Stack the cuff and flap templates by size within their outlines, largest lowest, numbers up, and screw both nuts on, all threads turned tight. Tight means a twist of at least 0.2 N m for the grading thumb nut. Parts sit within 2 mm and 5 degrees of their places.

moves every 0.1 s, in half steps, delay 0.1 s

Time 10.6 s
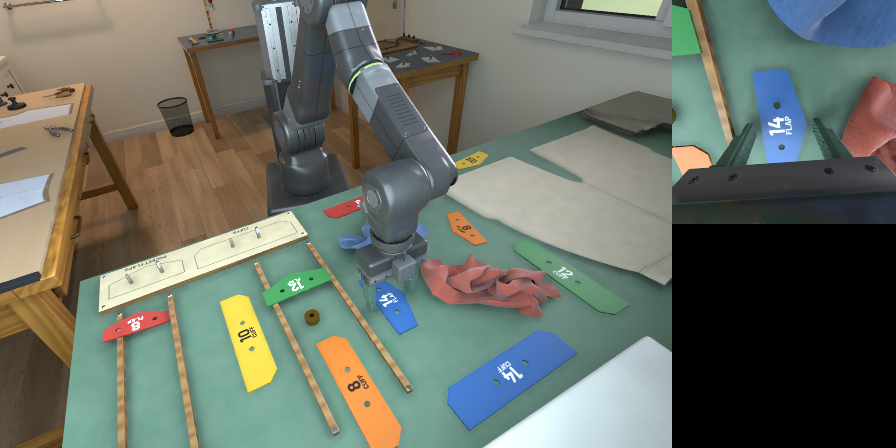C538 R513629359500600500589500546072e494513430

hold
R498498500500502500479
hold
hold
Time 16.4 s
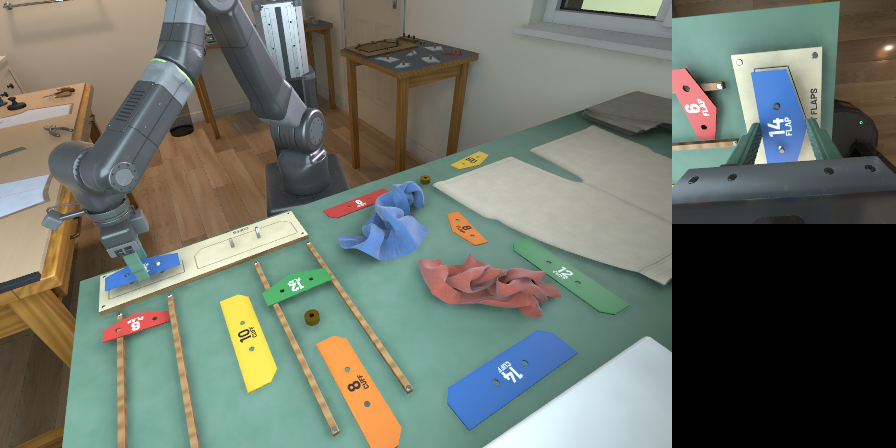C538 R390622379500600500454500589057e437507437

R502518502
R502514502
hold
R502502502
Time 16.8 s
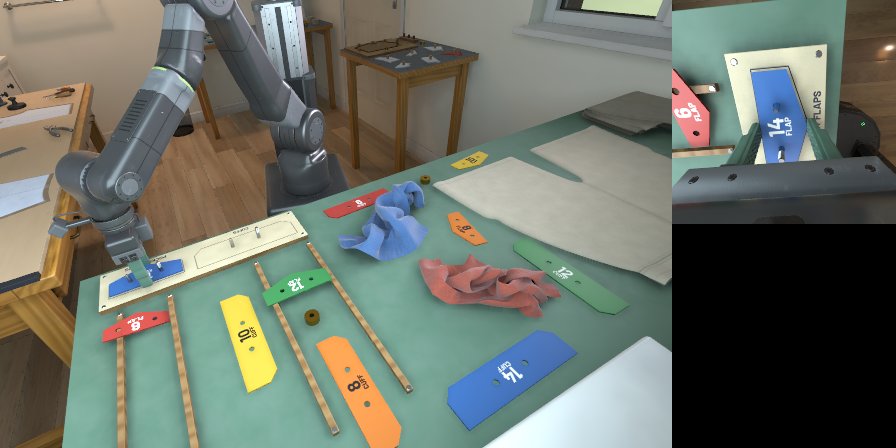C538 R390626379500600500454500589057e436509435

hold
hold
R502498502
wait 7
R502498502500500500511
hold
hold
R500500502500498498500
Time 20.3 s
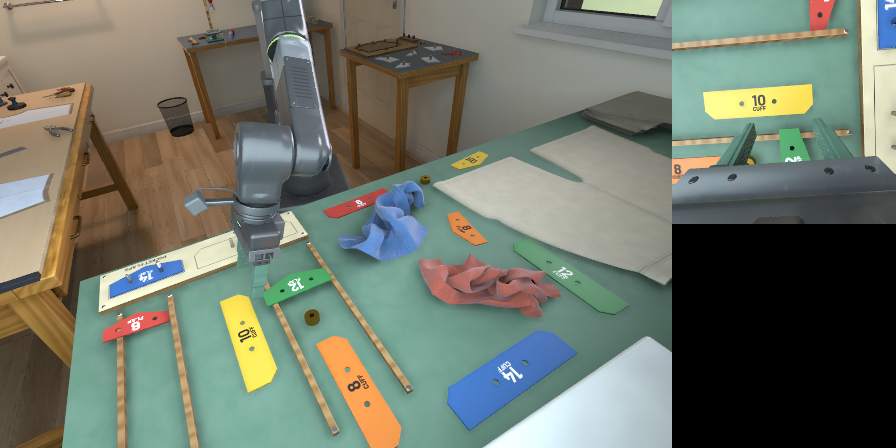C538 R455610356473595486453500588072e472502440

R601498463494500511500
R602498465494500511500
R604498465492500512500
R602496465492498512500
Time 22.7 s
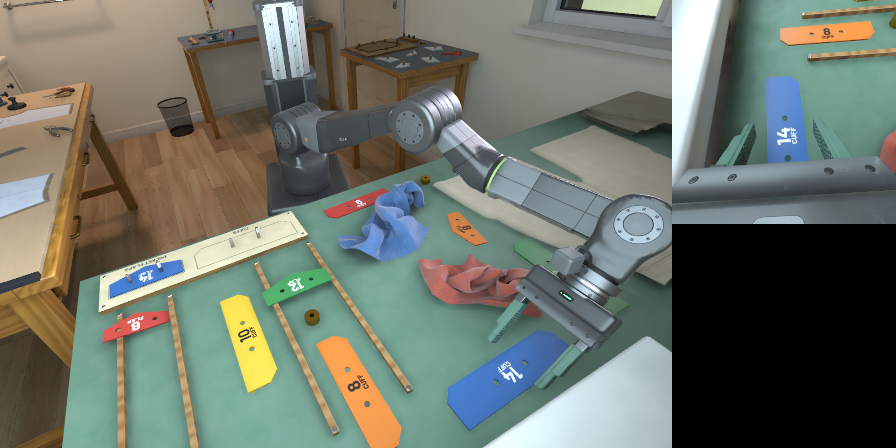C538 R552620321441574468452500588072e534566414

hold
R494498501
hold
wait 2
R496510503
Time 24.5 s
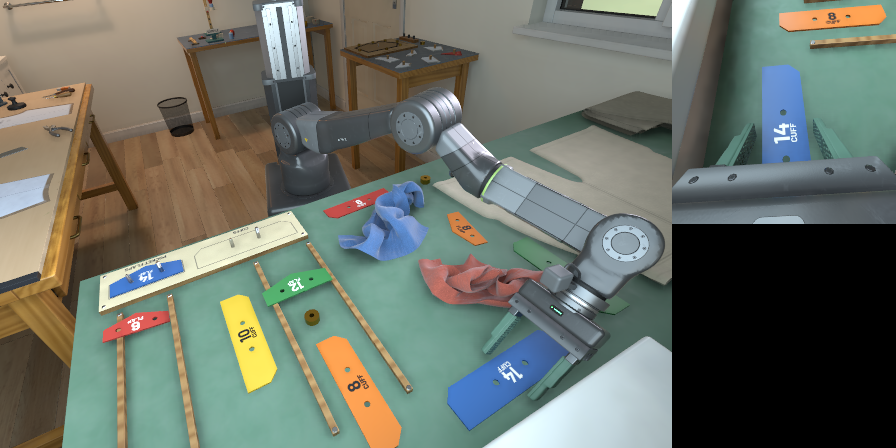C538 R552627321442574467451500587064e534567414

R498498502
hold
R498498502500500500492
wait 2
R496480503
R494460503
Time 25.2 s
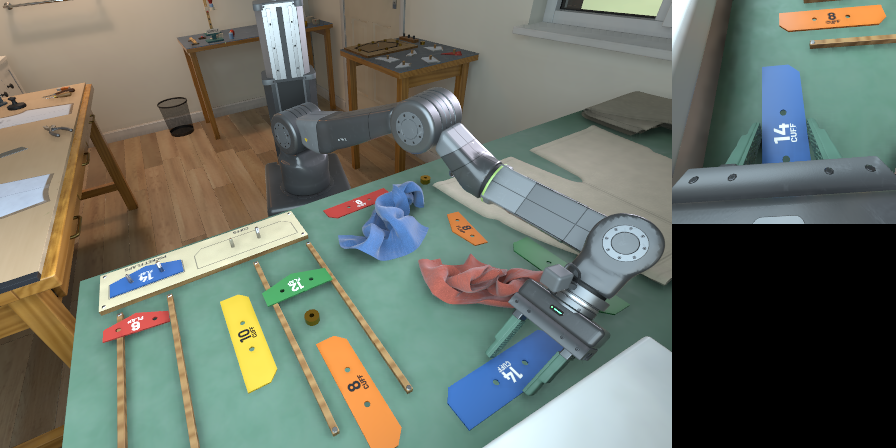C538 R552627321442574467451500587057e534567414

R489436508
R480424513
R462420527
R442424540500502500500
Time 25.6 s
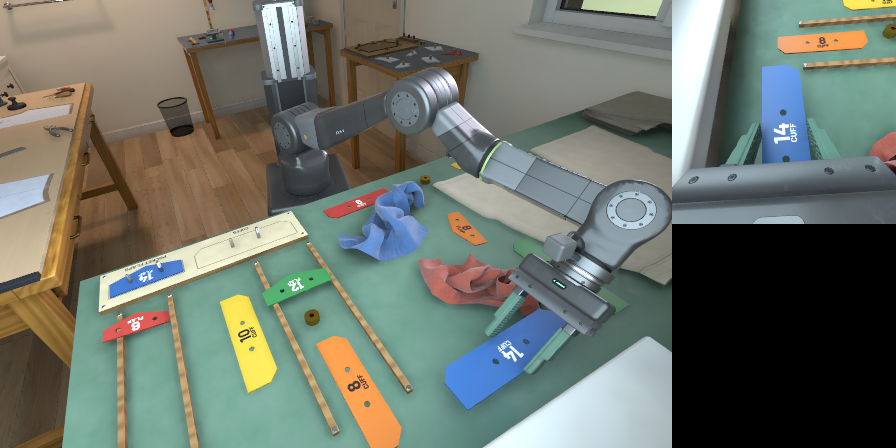C538 R549614323442574467451500587057e532558416

R424440553
R413460561
R409478564
R407490564
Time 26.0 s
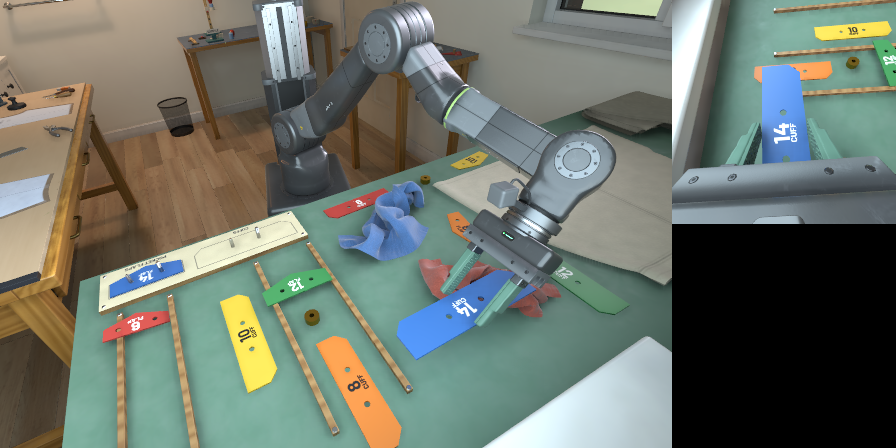C538 R532603334442574467451501587057e520533425

R408496566
R408498566
R408498566500502500500
R407500564
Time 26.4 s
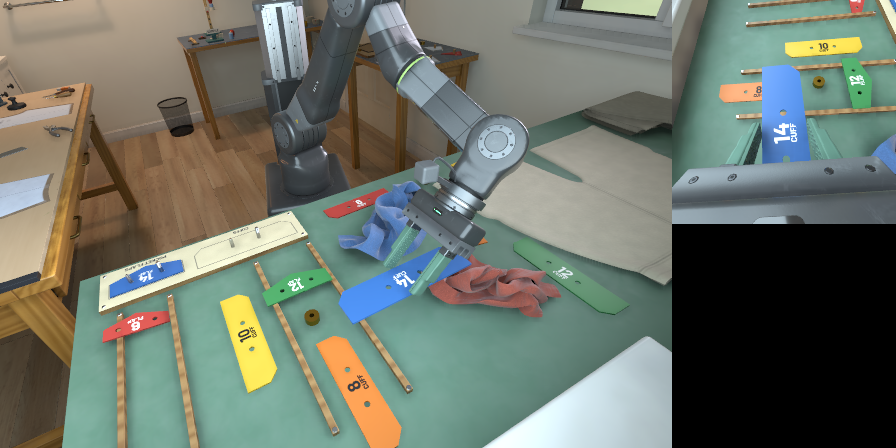C538 R513602348442574467452501587057e508516435

R405498564
R407498564502502500500
R408498566
R407500564
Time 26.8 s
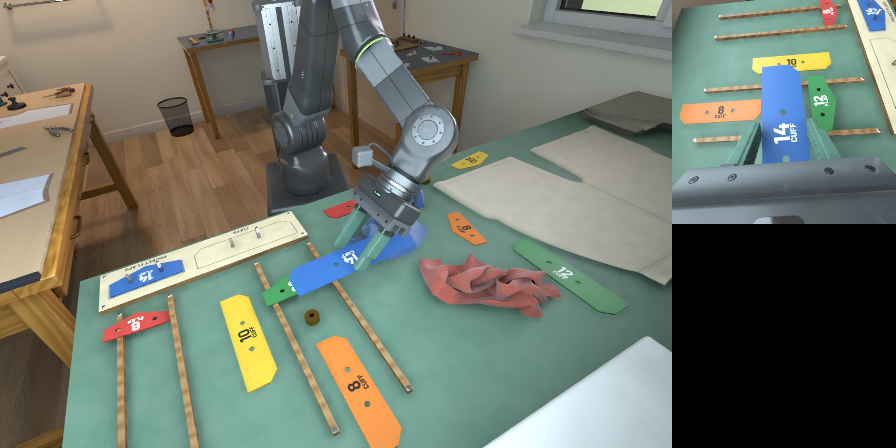C538 R493602362442575468452501588057e495505445

R407498564
R409498564500502500500
R409498564
R408500566
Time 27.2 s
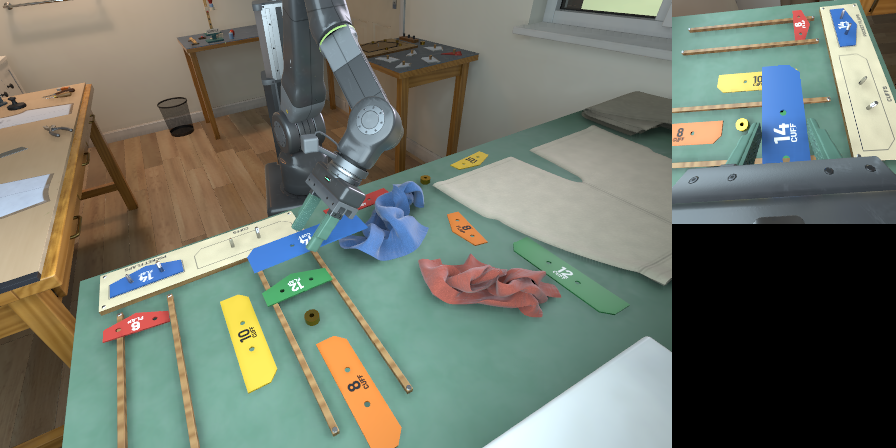C538 R473602375442575468453501588057e484498455

R408502566
R409506564
R415512561500502502500
R420518556
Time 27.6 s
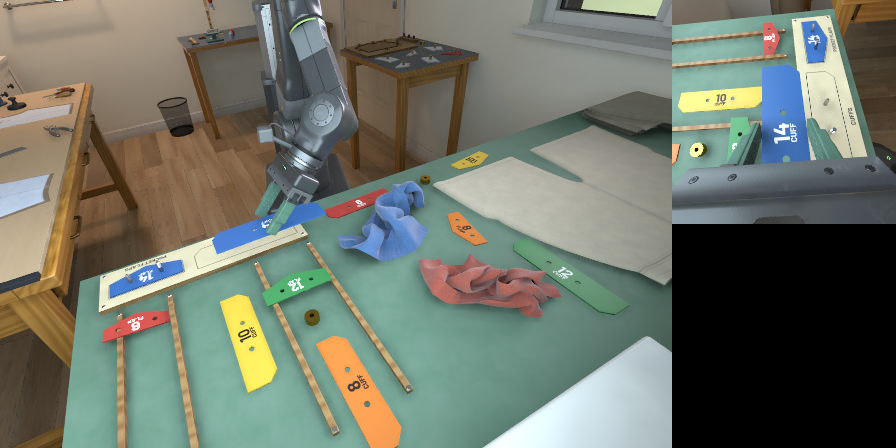C538 R453603389441575469453501588057e473493466

R431526548
R444532540
R458534529
R471534519
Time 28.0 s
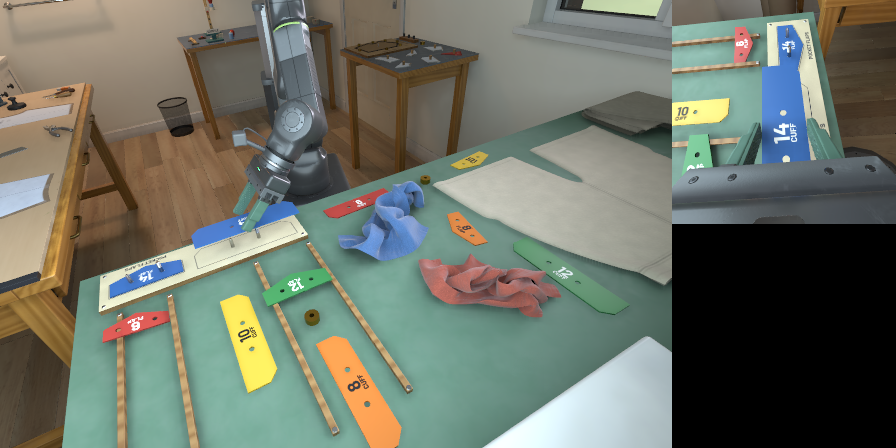C538 R439610399441574469454500589057e468492469

R482528513
R489520508
R497510505
hold
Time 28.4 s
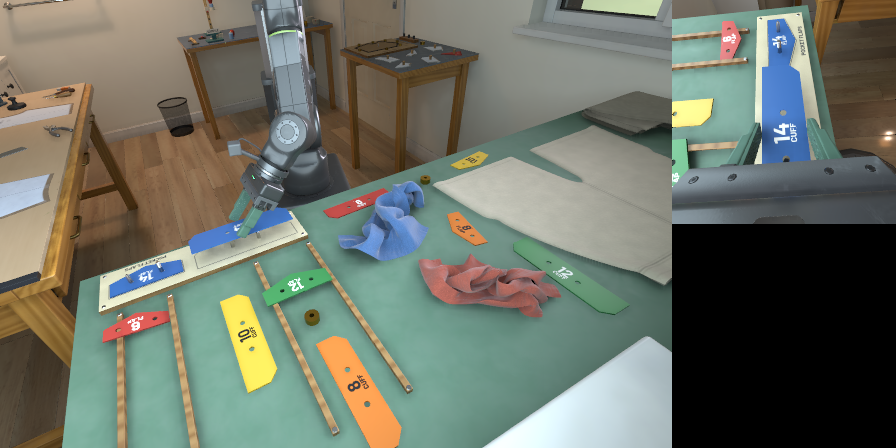C538 R435615401441574469454500589057e467493464

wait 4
R500500500
R502502500
hold
hold
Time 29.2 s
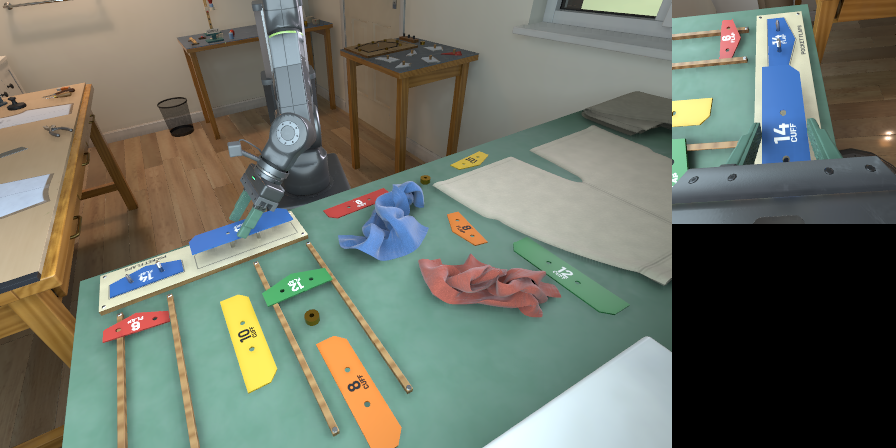C538 R435615401441574469454500589057e467493464

hold
R500502500
R502506500498498498500
R502510502
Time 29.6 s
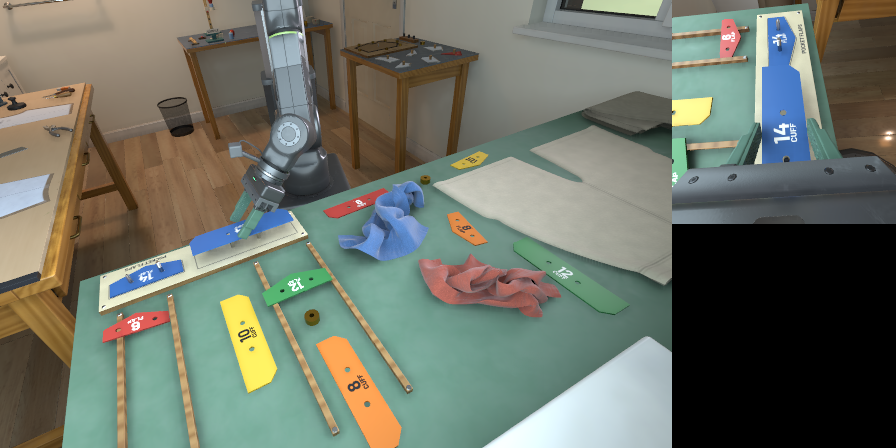C538 R436616401441574469454500589057e467493463

R500510502
R500510500
R500512500
R500516502
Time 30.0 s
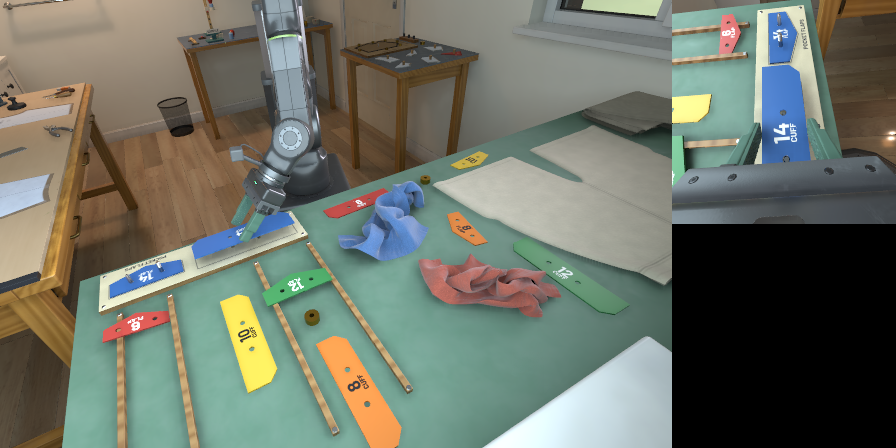C538 R436618401441574468453501588057e467494461

R500520502
R500522500
R500522500
R500516500
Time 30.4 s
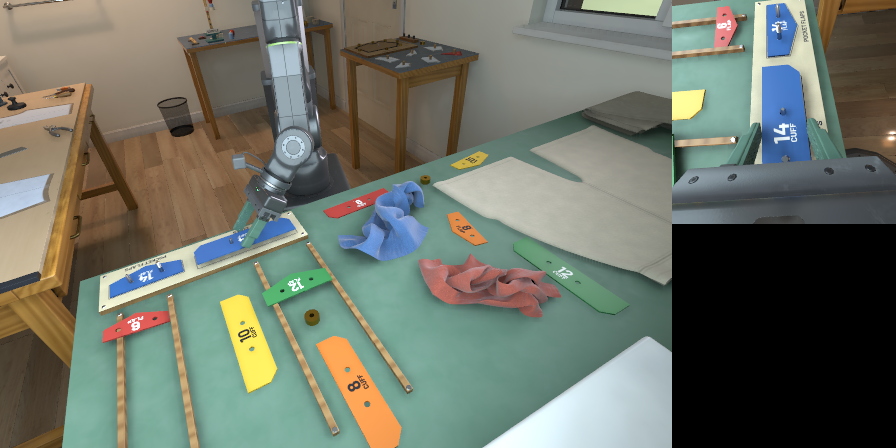C538 R436623401441574468453501588057e467496455

R500508500
hold
hold
R500500500500500500500
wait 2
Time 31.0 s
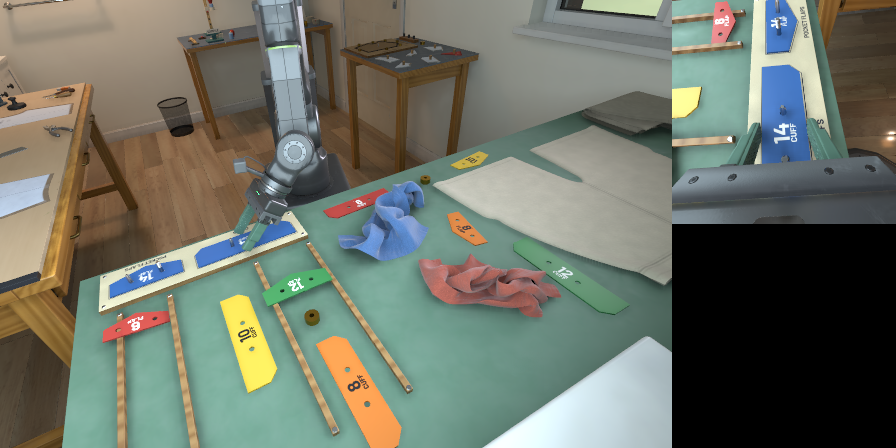C538 R436624401441574468453500588057e467497452

hold
hold
hold
hold
hold
R500500500500500500511
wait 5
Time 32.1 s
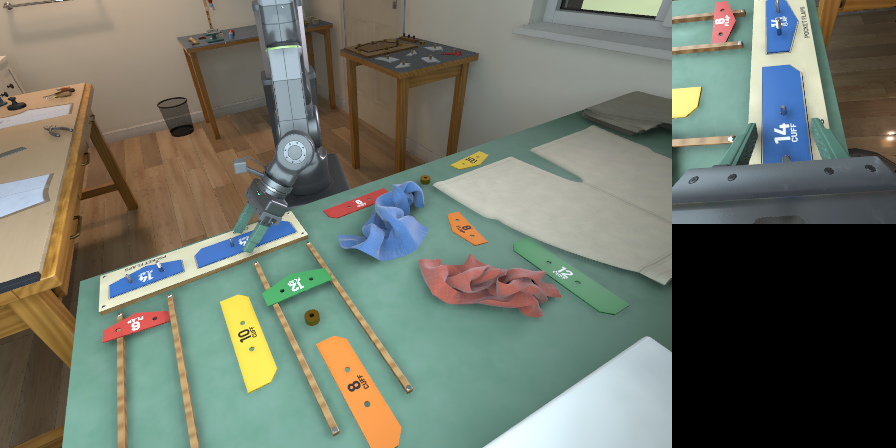C538 R436624401441574468453500588068e467497452

R502482502
R504460501500496500500
R516440497498488500500
R529428493498482500497
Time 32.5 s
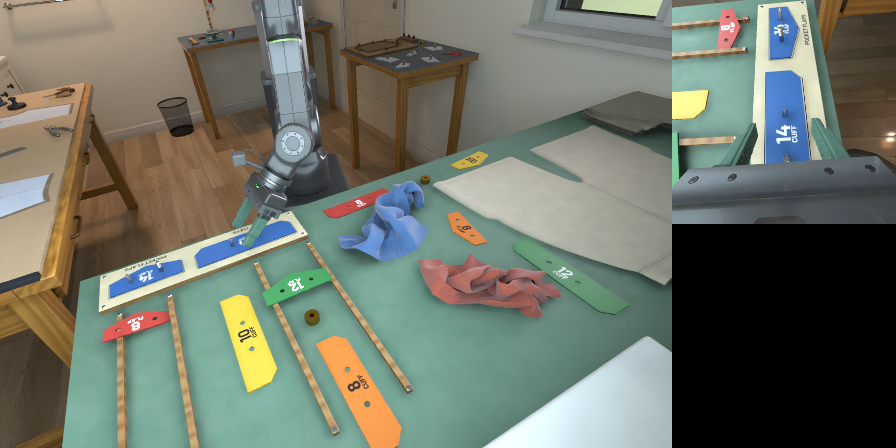C538 R437619401442574467451500587068e467495458

R557428487498476502500
R584440480499472504500
R601458475499470504500
R609474474498470502500
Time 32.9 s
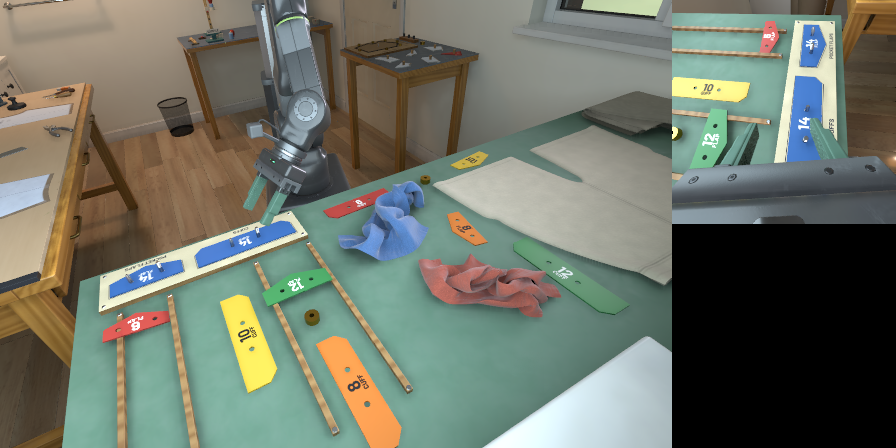C538 R451605397448573456436500577065e467491476

R613488473496470503500
R613498475496470501500
R613500475498468500500
R615500475498468500500
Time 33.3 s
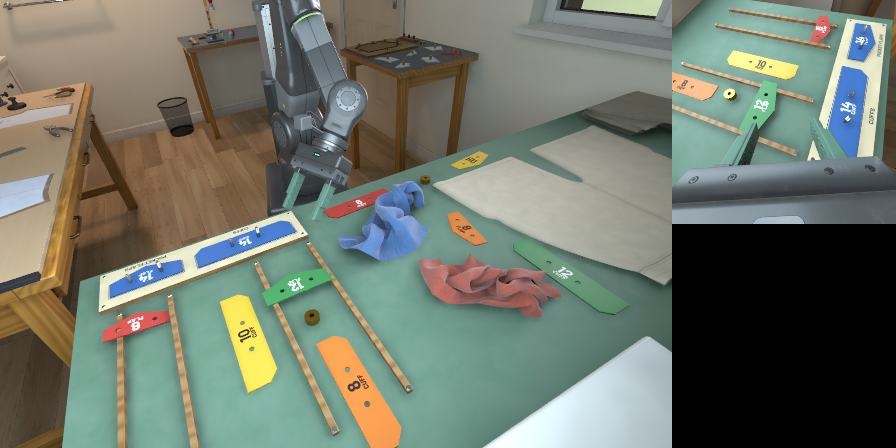C538 R475602392458571443420501560065e471491476

R615502473498470500500
R615502473496470501500
R615502475496470501500
R616500477496468501500
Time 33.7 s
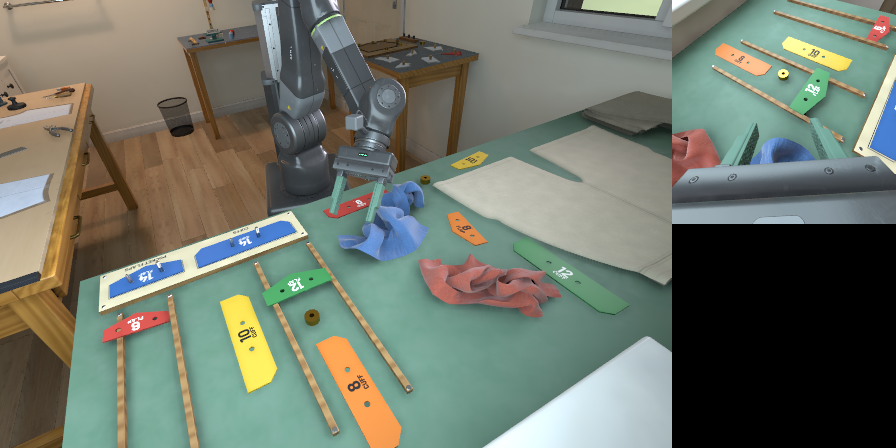C538 R500602387471569434409500541065e479493472

R615500475496468501500
R615500475498470500500
R615502475498470500500
R616500477496468499500
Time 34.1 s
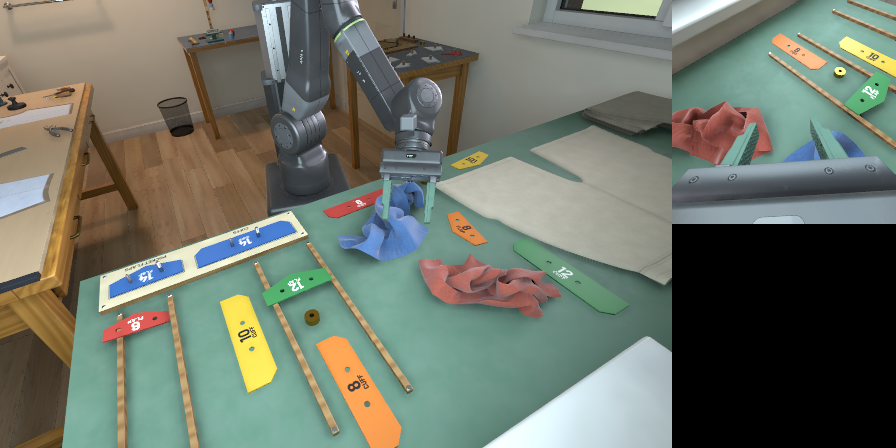C538 R526602382486567427402500519065e489496467

R616500477496468499500
R614500479496470501500
R614500479496470499500
R616500477498468498500
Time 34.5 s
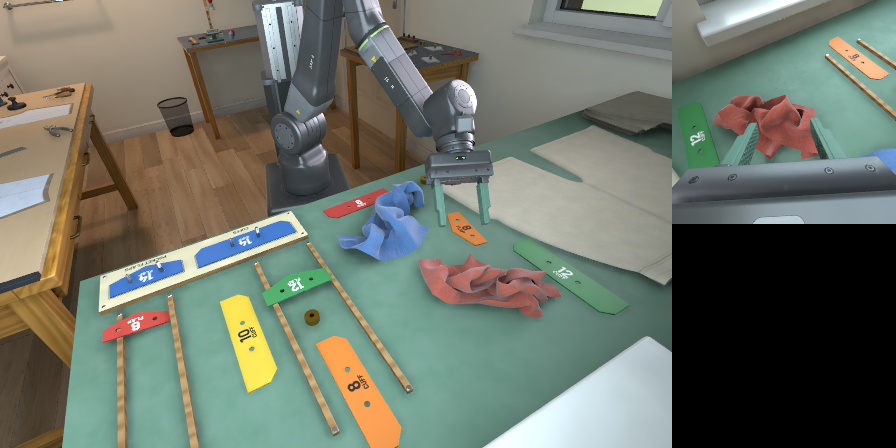C538 R551602377502565424400499497065e499500462

R614504477498468498500
R614512479496470499500
R609522482496470499500
R598530482498472498500
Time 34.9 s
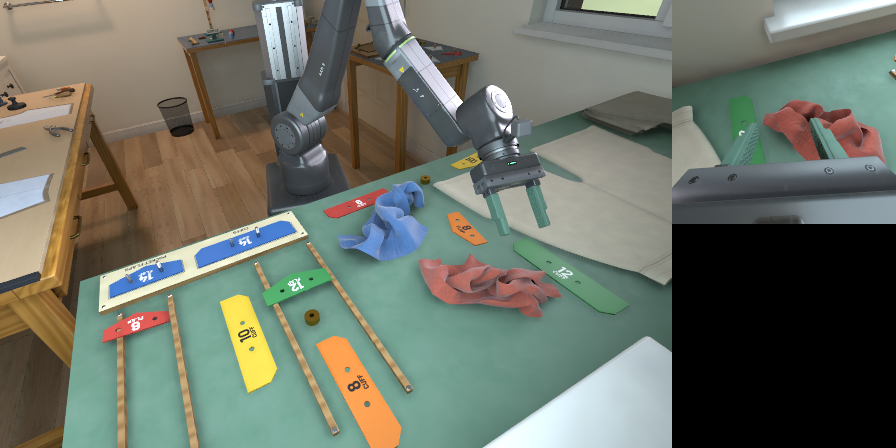C538 R576604373519563425403499474065e509506457

R581538485498474498500
R563544488497478496500
R543546491497482496500
R526542496500488498500
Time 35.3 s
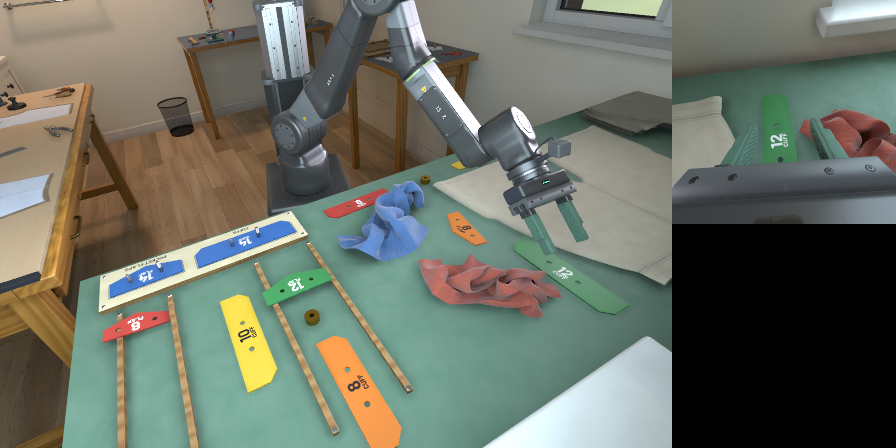C538 R593613370533562428409500458065e518514450

R514532498
R508522499500498500500
R502510498
hold
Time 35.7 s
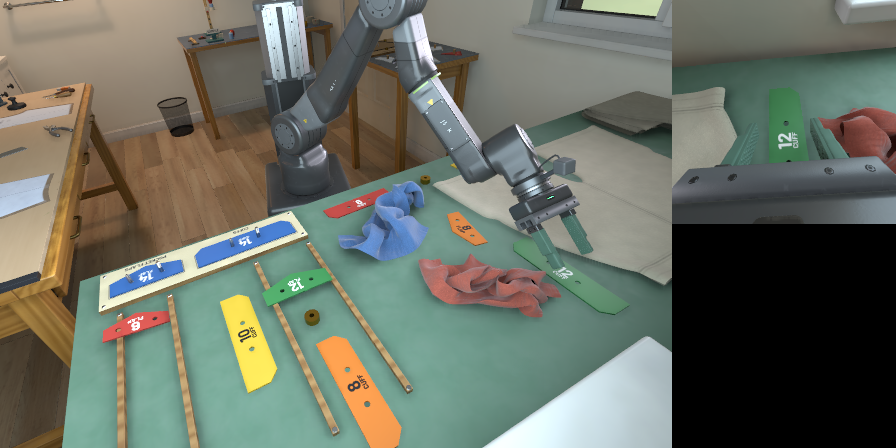C538 R597620369536562430411499454065e522519445

hold
R498498502
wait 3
R496498503
hold
hold
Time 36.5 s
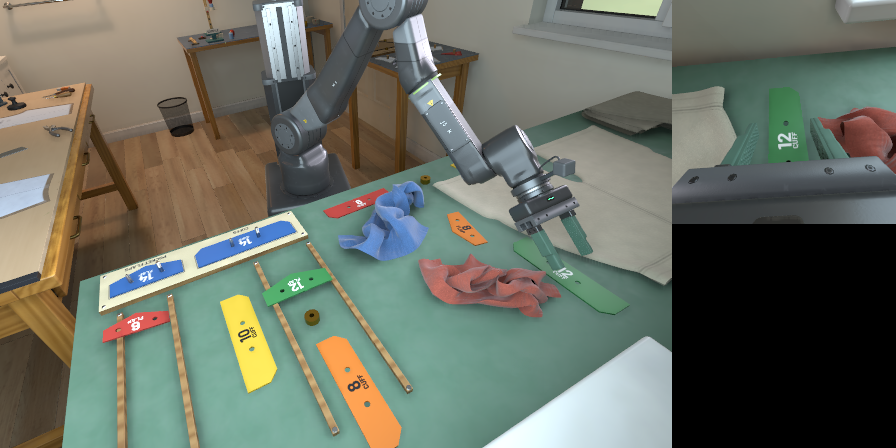C538 R597620369536562430411500454065e522519445

hold
R498508500
R498520502
R498528502500500498500
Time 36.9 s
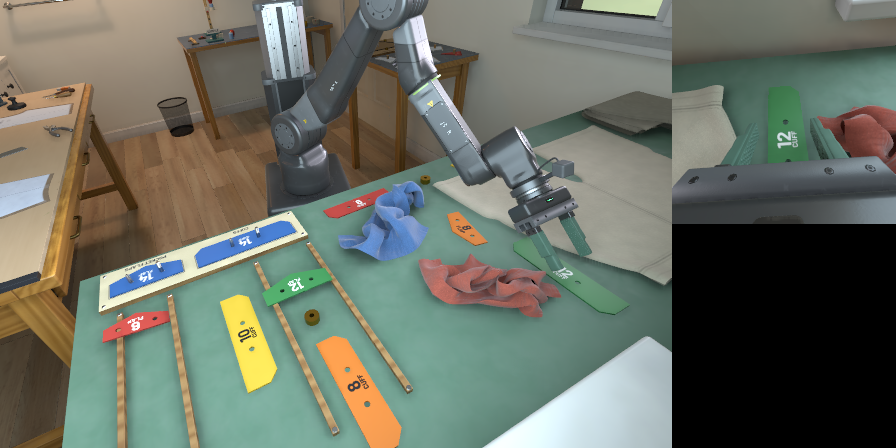C538 R596621369536562430411500454065e522519444

R498526502
R496520503
R498512502
R498504500
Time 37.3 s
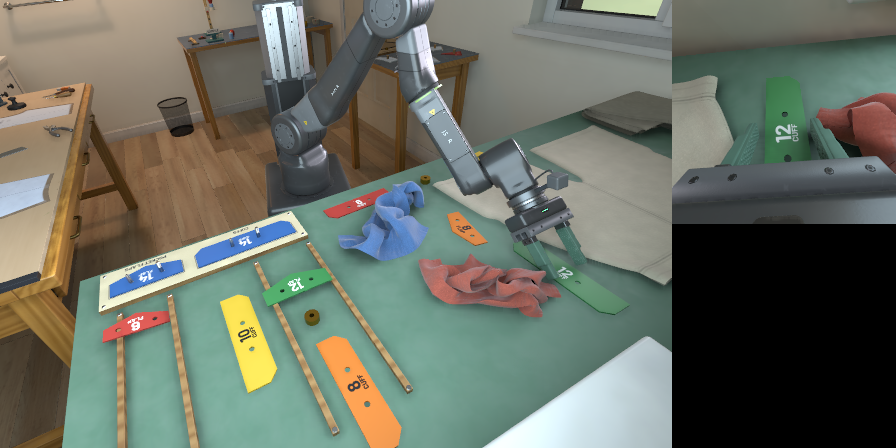C538 R596627369536561430411500454065e524522442

hold
hold
R498498500500500500483
hold
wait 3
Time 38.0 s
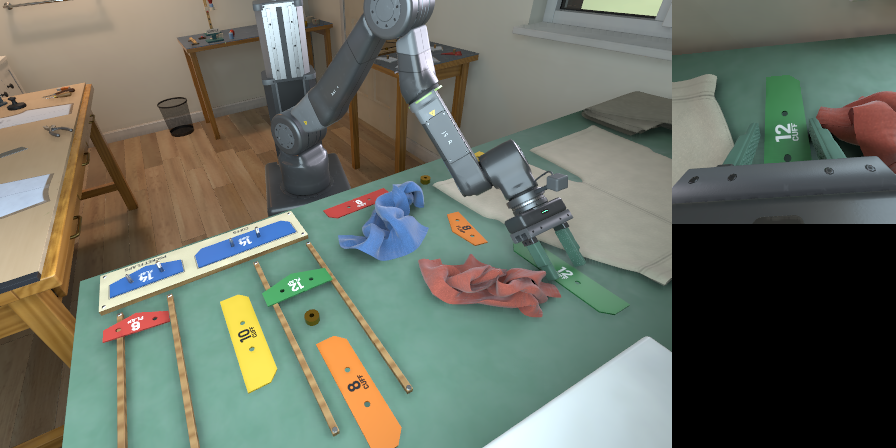C538 R596627369536561430411500454054e524523441

hold
R498498502500500500492
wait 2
R496488499
R494476499
R494466499
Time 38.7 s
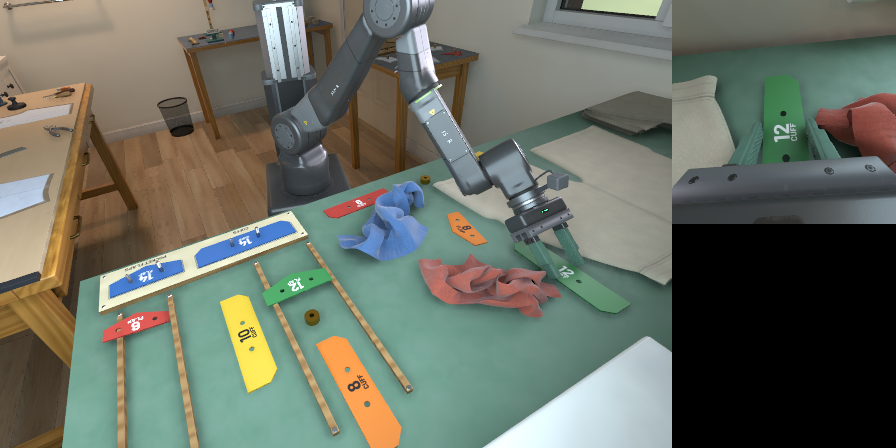C538 R596626369536561430411500454054e524522441

R496462501
R498468502
R500476502
R500488502
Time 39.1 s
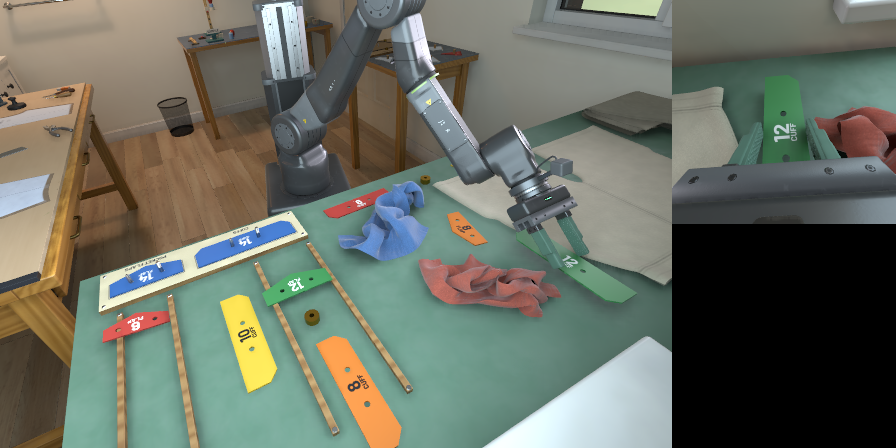C538 R596619369536561430411500454054e521519444

R498494500
hold
hold
R496480503
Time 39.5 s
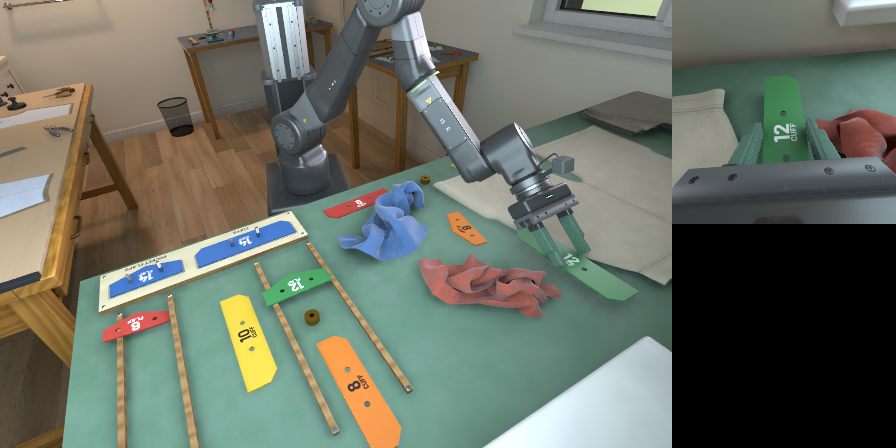C538 R596618369536561430411500454054e521518445

R490460504500504500500
R475444506500512500500
R453442508500520500500
R425450512500526500500
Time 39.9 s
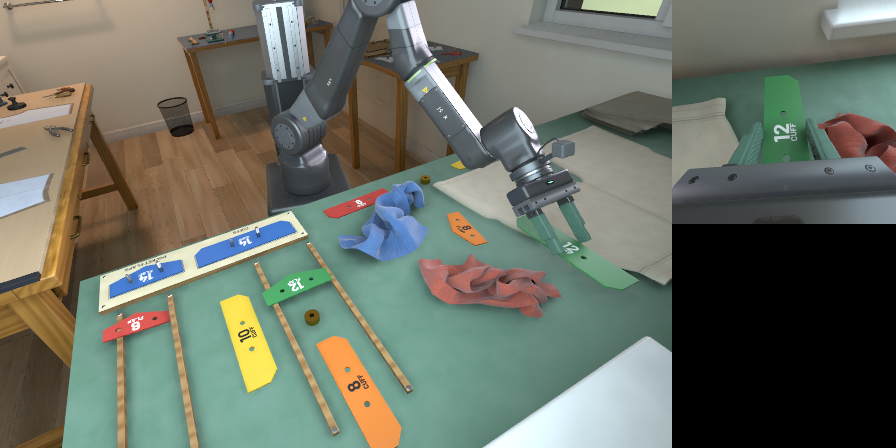C538 R592610369532561428409500459054e518514449

R403460516500528500500
R391474518498530500500
R386484521498532500500
R386494521500532500500
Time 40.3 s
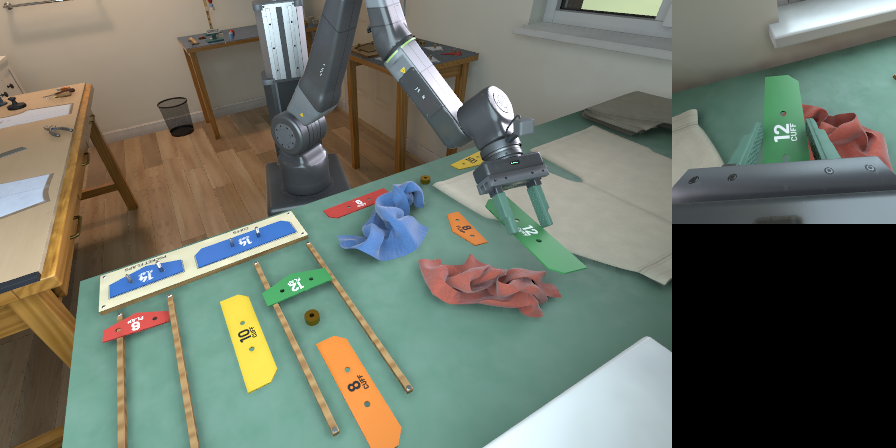C538 R572603373517561423402500479054e509506456

R384498521500532500500
R384500521500532500500
R384498521500532500500
R384498521500532500500
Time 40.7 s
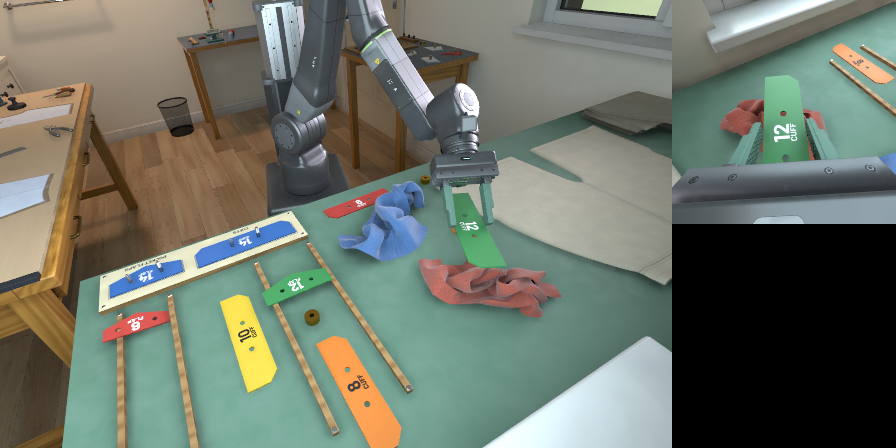C538 R548602377499561421400501502054e500501461

R384500523500532500500
R384500523500532500500
R386500523500532502500
R386500523500532502500
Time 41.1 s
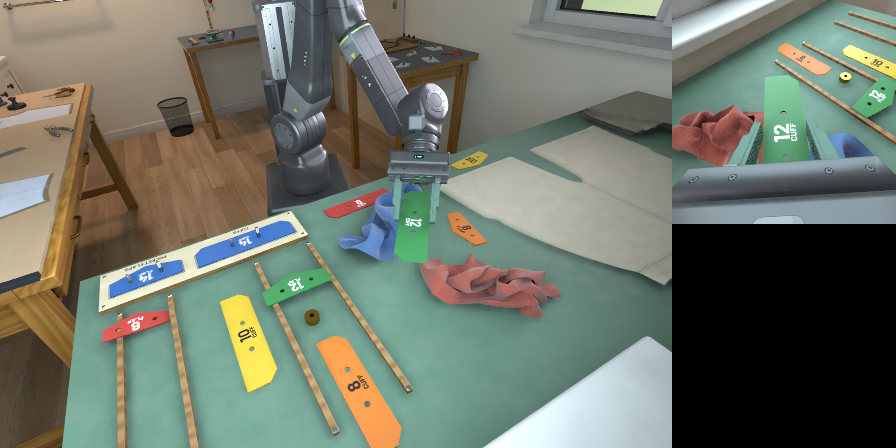C538 R523602382481561423403501525054e492497465

R386498523500532500500
R384498523500532500500
R387500525500532500500
R387500525498532500500
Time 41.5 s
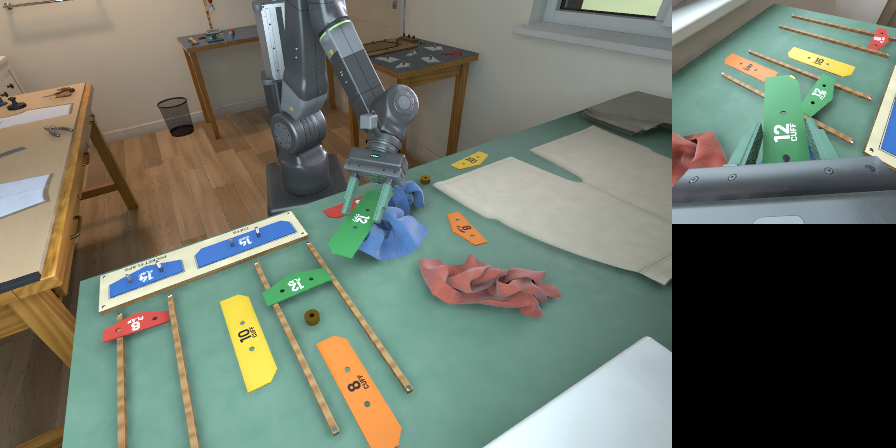C538 R499602387464562430411500546054e484494469

R387498525498532500500
R389500525500532502500
R389500525500530502500
R389504525500530500500
